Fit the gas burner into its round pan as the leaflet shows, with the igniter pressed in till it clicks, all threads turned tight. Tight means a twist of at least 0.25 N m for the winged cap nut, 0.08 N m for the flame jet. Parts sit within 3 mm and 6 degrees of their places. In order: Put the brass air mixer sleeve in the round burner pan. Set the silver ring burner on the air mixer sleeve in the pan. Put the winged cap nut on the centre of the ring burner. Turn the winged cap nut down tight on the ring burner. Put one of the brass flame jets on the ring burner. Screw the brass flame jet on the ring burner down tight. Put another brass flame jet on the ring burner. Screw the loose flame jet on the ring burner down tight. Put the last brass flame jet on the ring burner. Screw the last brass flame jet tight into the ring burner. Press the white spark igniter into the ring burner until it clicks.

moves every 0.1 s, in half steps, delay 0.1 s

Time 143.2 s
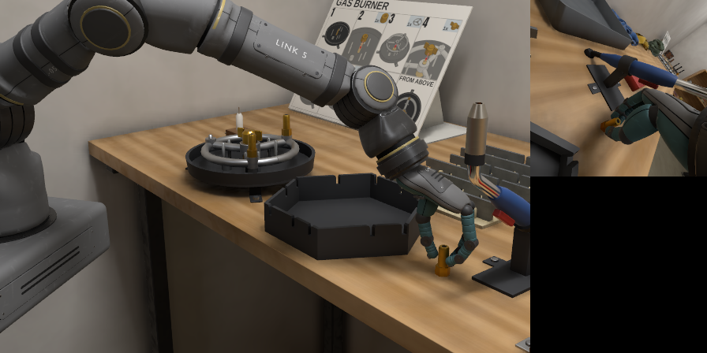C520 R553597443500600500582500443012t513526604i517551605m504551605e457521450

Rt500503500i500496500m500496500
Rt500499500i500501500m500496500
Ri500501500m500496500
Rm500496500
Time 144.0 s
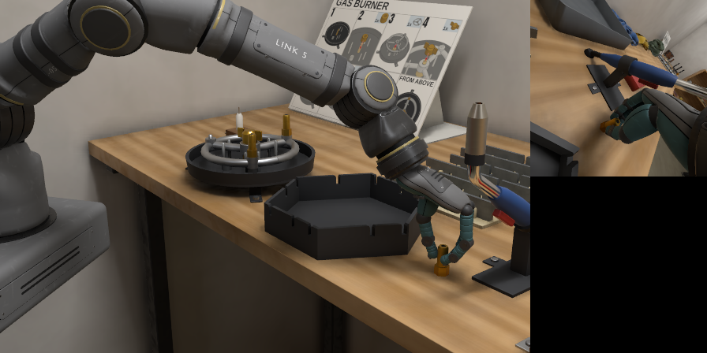C520 R553597443500600500582500443007t513527604i518549605m504545605e457521450

Rt501505499i500496499
Rt501506498i500495498m500498499
Rt501507498
Ri499495498m500498499
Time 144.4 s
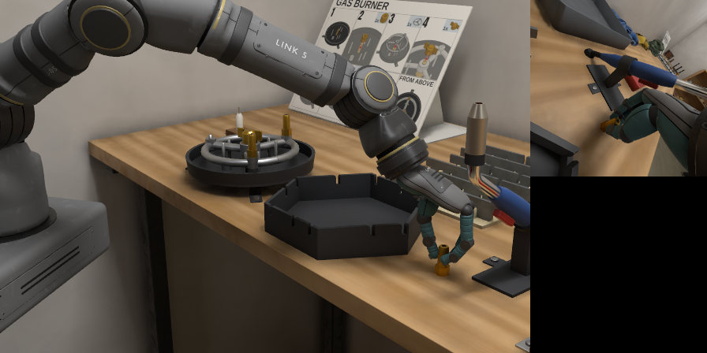C520 R553597443500600500582500443006t513528604i518549605m504545604e457521450

hold
hold
R499490502m500498500
R497476503500498500500
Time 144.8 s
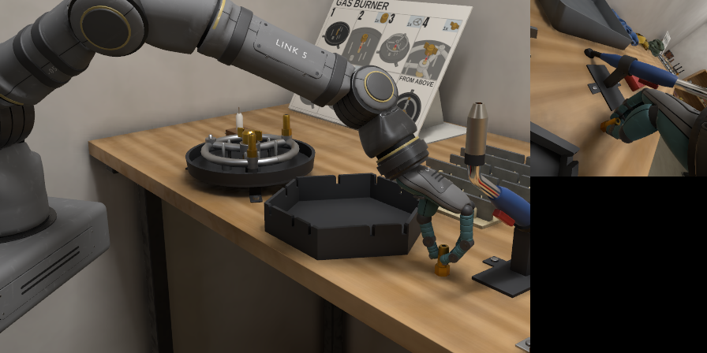C520 R553596443500600500582500443006t513528604i517549605m504545604e457520450

R494448510500492500500
R486422520499482502500t501508498i500494498
R472404539499460502500e447450482
R457396560500440500500e431444473
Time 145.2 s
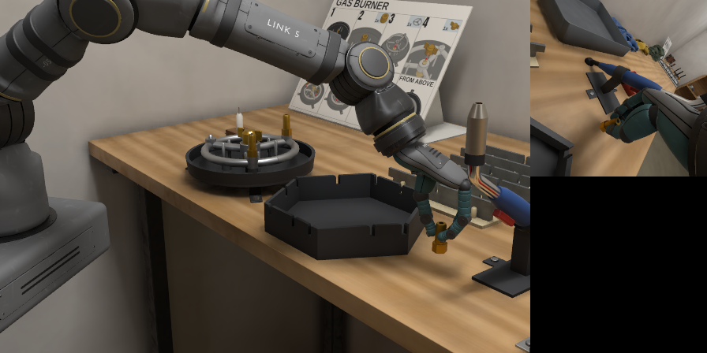C520 R550583447500600500590500456006t513529604i518549605m504544605e452514449

R444394575500424500500t501509497i500493498m500498499e422448465
R439394584500416500500t501510497e422458462
R436400587500412500500i499492498m500497499e434476457
R436410590502410501500i499491497e448494453
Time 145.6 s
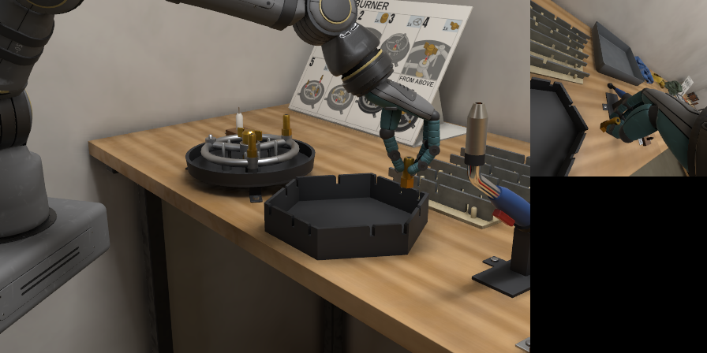C520 R541567459500600499600500498005t513529604i518549606m504544605e439507443

R435434592502408501500e465512449
R435460592502408501500e483528446
R435482589502408501500e497540448
R435492589502410501500e512548452
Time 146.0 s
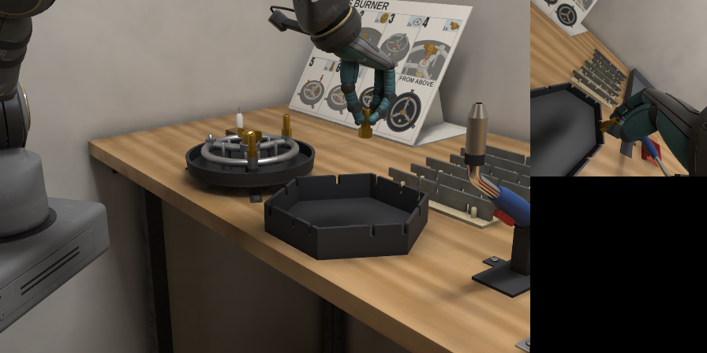C520 R528559476500600499583500556004t513529604i518549606m504543605e435509434

R436498590502410501500
R436500590502410501500
R436500590502410501500
R436500590502408501500
